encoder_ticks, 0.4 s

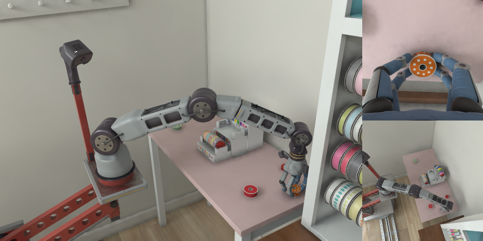R joints 36 65 50 0 66 -40, 912 -445 22, 0 0 -100, 100 8 0, 41, tips 18 -29 146, 18 29 147, -18 30 147, -18 -30 147. Torso joints 366. Base. Camera 84 -1174 856, 38 81 -44, 89 -45 -6
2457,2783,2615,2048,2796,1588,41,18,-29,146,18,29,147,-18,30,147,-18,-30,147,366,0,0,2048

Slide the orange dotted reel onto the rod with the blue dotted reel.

2442,2713,2631,2048,2849,1603,23,18,-16,143,18,12,141,-18,11,141,-18,-11,141,366,0,0,2048
